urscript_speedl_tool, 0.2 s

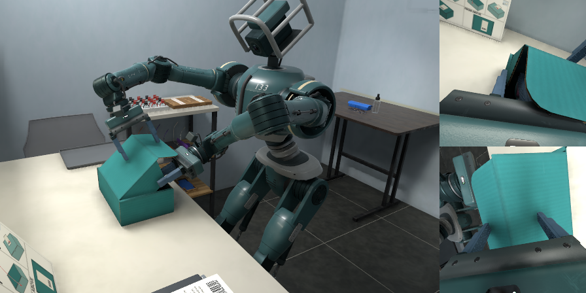R -229 402 989, 45 89 -8, -79 36 -50, 99. L -160 462 895, -77 38 -51, -58 -8 81, 25. Base. Camera 1374, 1 37 93, 100 -3 0

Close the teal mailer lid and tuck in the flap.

speedl(in_tool([0.000, 0.000, 0.000, 0.00, 0.00, 0.00]), a=5) # right
rq_move(25) # right
speedl(in_tool([0.008, 0.001, -0.042, 0.01, -0.07, 0.06]), a=5) # left
rq_move(189) # left
set_base([0.000, 0.000, 0.00])
